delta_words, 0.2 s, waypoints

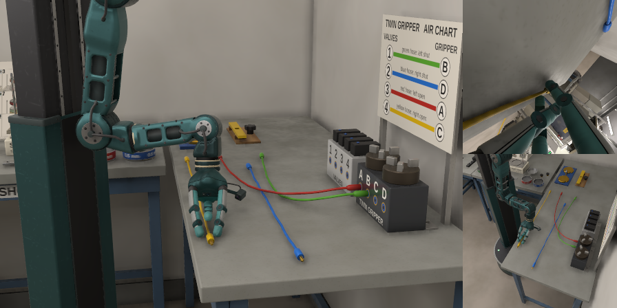R -56 516 1233, 3 61 -80, 3 -80 -60, 34, tips 0 35 135, 18 10 162, -17 10 162. Base. Camera 526, 0 27 96, 100 1 0

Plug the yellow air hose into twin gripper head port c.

R up 1 ccw 1 close 26t500500500i487493495m515491494 B500500500
